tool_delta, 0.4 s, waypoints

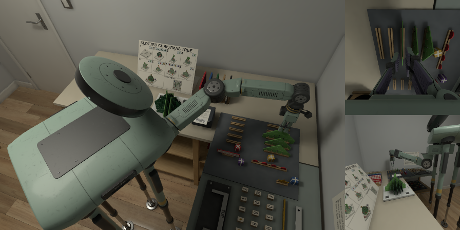R 485 969 671, 0 100 0, -34 0 -94, 14. Base. Camera 1097, -7 77 63, 100 9 0

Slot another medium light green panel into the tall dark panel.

R500500506500500500501 B500500500
